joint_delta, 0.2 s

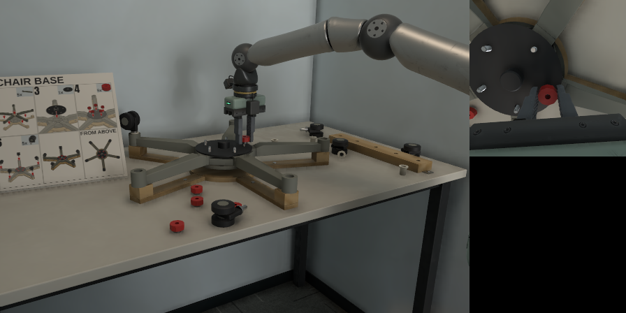R joints 15 67 28 43 -27 74 -157, 752 -64 90, 1 0 -100, -32 -95 0, 29. Torso joints 460. Camera 75 974 427, 54 -79 -30, -82 -57 1

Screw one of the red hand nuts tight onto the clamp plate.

R500504499502499495500490
